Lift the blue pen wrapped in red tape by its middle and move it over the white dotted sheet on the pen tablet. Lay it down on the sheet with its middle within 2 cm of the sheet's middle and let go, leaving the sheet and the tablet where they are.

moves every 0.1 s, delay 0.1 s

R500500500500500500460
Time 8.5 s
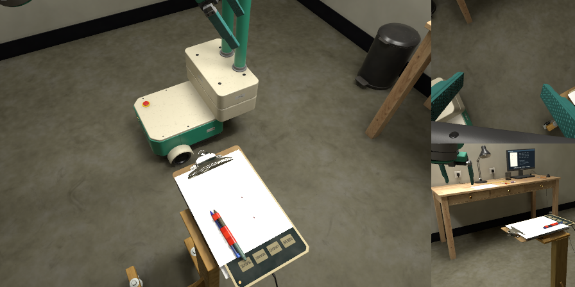C552 R522623445553585501486510402128e390577428

R499501495500501500460
R498503488499502499460
R497506476498505498463
R496509464497508497500
R495512455497509497500
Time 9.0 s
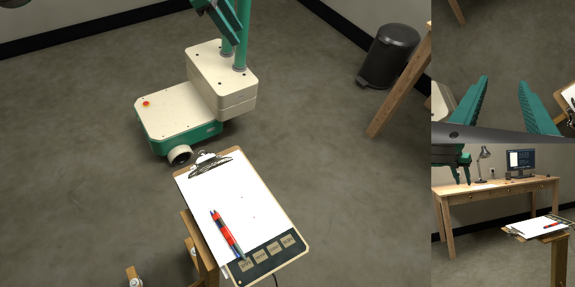C552 R521625435555584495479508403051e387580429

R494513450496510497500
R493514448496511496500
R493514447495511496500
R494515448495511496500
R494515448495511496500
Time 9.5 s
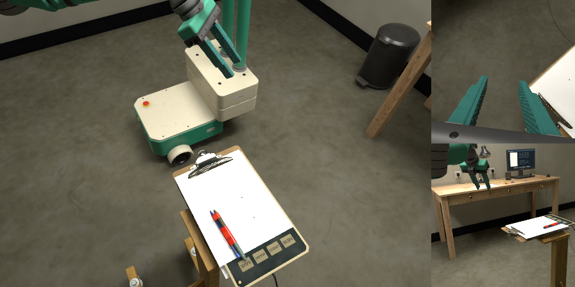C552 R518633407558579479461504408051e381587433

R493516447495511496500
R494516448495511496500
R494516448496511496500
R494517448496511496500
R494518448495511496500
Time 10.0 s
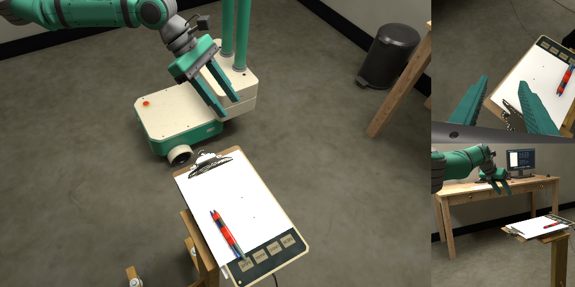C552 R515642379557573463444501417051e382595437

R495518449495512496500
R495518449495512496500e514516503
R496519449495511496500
R496520450495511496500
R496521451495511496500
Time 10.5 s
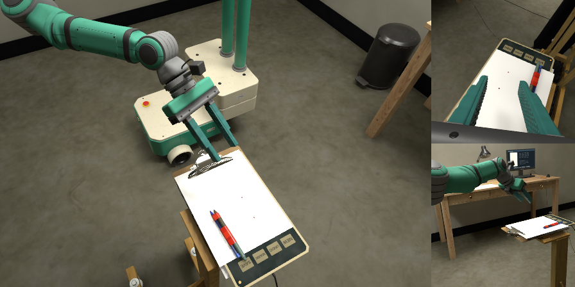C552 R512652352553566446429500430051e390604438

R496523451495511496500
R497525452495512496500
R499527456495511496500
R499528461495510497500e534513502
R500527468496508498500e532509501
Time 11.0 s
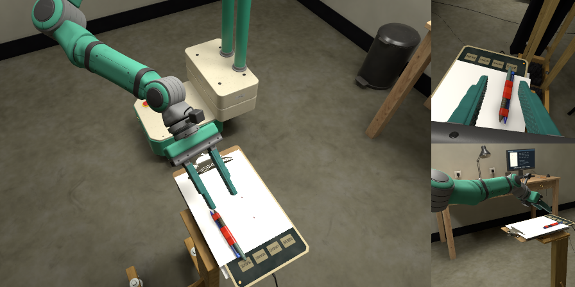C552 R510666328545558432417500445051e406611439

R502524477497505498500e528506501
R502519485
R502513492
R502507496
hold
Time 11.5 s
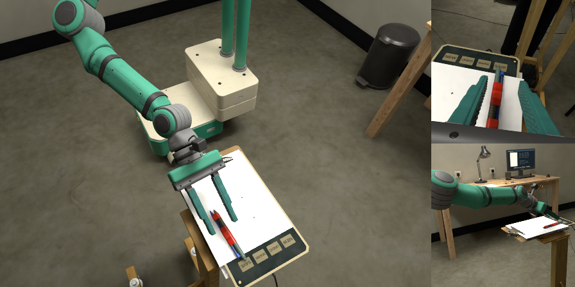C552 R511676320543556429414500448051e415612439

hold
R500500500
R502504499
R504509498500501500500
R506514498
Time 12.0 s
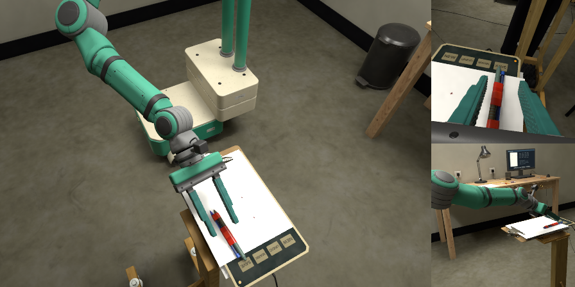C552 R512678319543556429414500449051e418613439

R506517498
R504516498
R503513499500501500500
R501509499
R500506500
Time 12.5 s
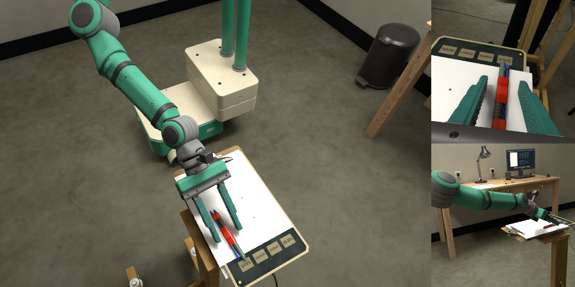C552 R514685319542556428414500450051e425614440

hold
R500501500
hold
hold
R500500500500500500490
R500500500500500500490
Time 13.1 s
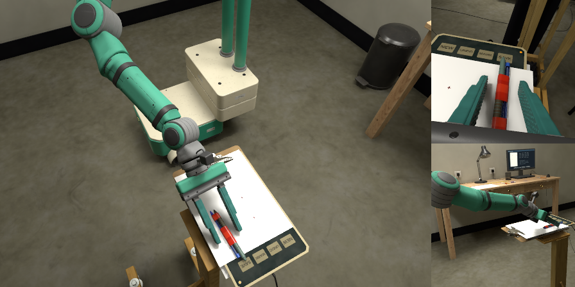C552 R514686319542556428414500450047e426614440

R500500500500500500490
R500500500500500500490
R500500500500500500490
R500500500500500500490
R500500500501500500490
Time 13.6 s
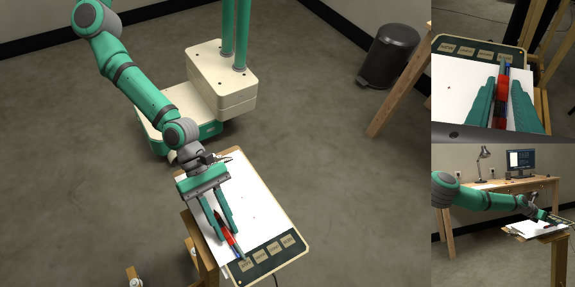C552 R514686319542556428414500450022e426614440

R500500500501500500490
hold
hold
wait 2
R500494501500499500500
R501487503500498500500
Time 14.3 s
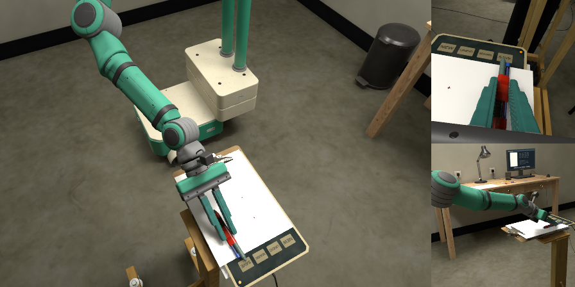C552 R514685319542556429414500449020e425614440

R501477511500497500500
R503472521500496500500
R504475532500495500500e463505504
R506483539500494500500
R506490538500494500500
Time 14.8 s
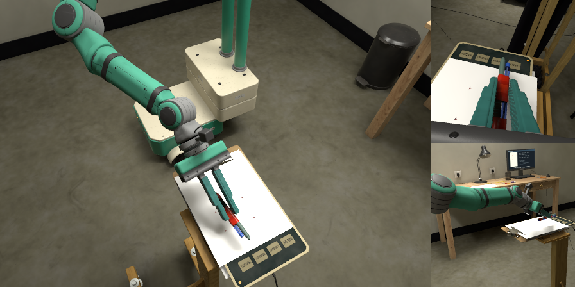C552 R516673331547556432418500443020e409616442

R505496532500495500500
R503499522
R502500514501498500500
R502500507
hold
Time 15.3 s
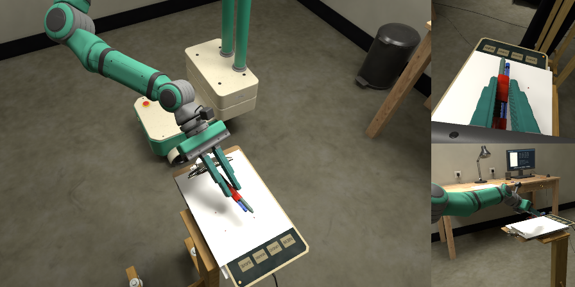C552 R517672342551556435421500439020e403620445

hold
hold
R499504500
R499509500
R500516500
R500520500
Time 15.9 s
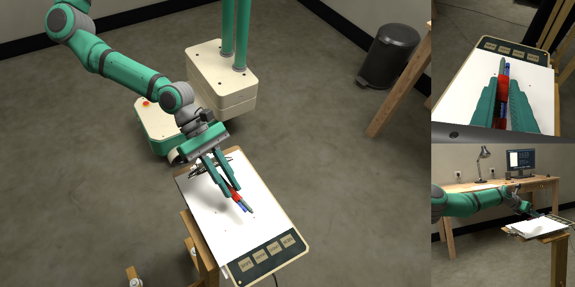C552 R517676342551557435421500439020e404621446

R500520500e506506504
R500517500e505505503
R500514500e505505503
R500511500e504504503
R500507500e502502502
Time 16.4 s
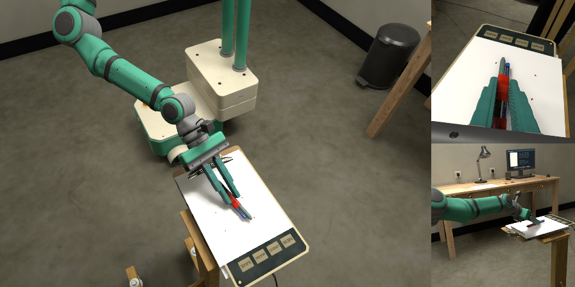C552 R517685342551556435421500439020e407624448

R500505500e501501501
Re500501501
hold
hold
R500501500500500500538
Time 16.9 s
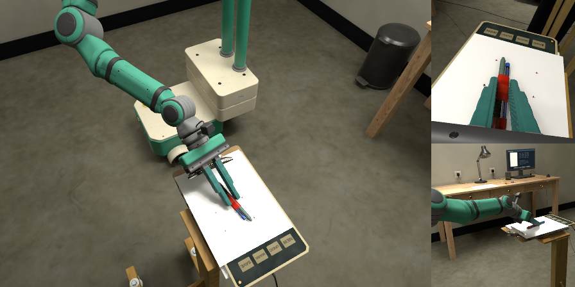C552 R517686342551556435421500439020e408624448

hold
hold
R500501501
hold
R500498501
R500493501
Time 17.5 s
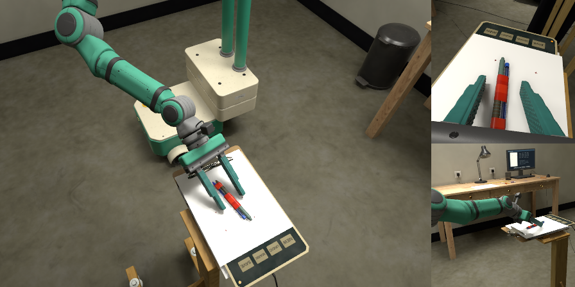C552 R517686342551556435421500439058e408624448

R499484501
R497476502e488493496
R495468506e482491496
R492462510e478492497
R490463513e477493500
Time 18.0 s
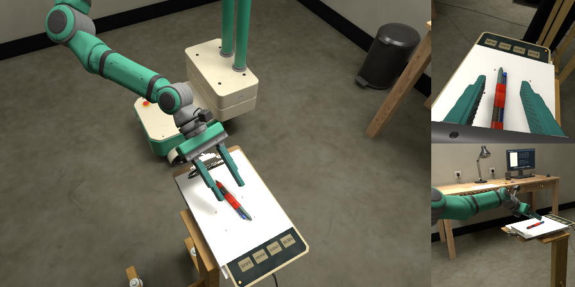C552 R515672345551556434421500439058e400621447

R489468514e479495501
R490473513e482496502
R491479511e485497502
R494485508e489497501
R496491505e493498501
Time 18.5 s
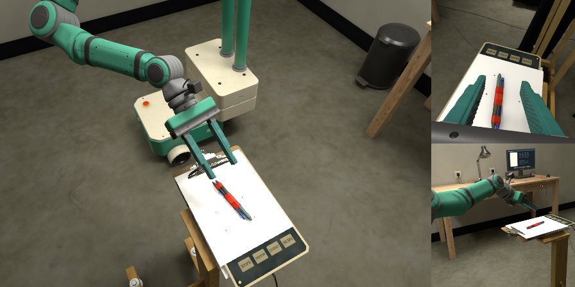C552 R510659351551556434421500439058e391620448

R498495503e496499500
Re498500500
hold
hold
hold
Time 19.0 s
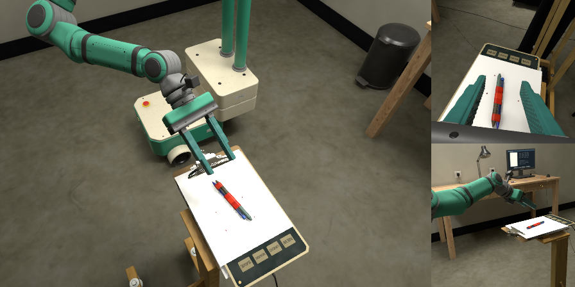C552 R510657352551556435421500439058e390619448

hold
hold
hold
hold
hold
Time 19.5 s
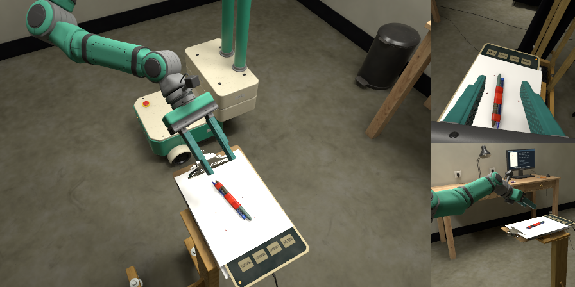C552 R510657352551556435421500439058e390619448

done
